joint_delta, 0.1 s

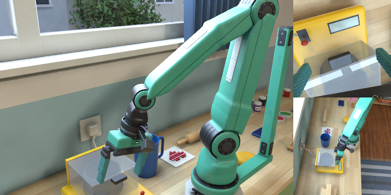R joints -62 -16 146 34 63, 131 241 946, 13 25 -96, 0 97 25, 110. Camera -386 594 1389, 71 -61 -35, -65 -76 0

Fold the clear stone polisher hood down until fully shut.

R500377486562500499
